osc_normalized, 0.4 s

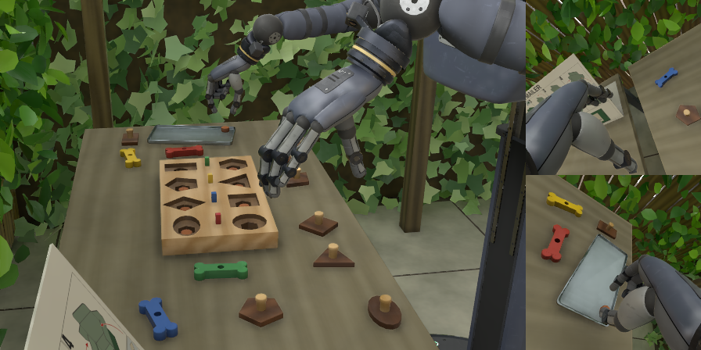R 382 -538 74, 2 1 -100, 88 -47 1, 17, tips 16 24 125, 15 70 126, 7 44 74, -10 40 66, -22 39 60. L 580 309 271, 0 0 -100, -100 9 0, 96, tips 15 12 123, 21 -106 124, 4 -106 125, -13 -107 122, -28 -104 102. Base. Camera 933 959 594, -37 -84 -40, -92 40 1

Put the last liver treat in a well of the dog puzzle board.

[-0.065, -0.125, -0.086, -0.008, 0.023, -0.166, 0.64, 0.000, 0.000, 0.000, 0.000, 0.000, 0.000, 0.000, 0.000, 0.000, 0.000, 0.000, 0.000, 0.000, 0.000, 0.000, 0.000, 0.000, 0.000, 0.000, 0.000, 0.000, -1.00, 0.000, 0.000, 0.000, 0.000, 0.000, 0.000, 0.000, 0.000, 0.000, 0.000, 0.000, 0.000, 0.000, 0.000, 0.000, 0.000, 0.000, 0.000]
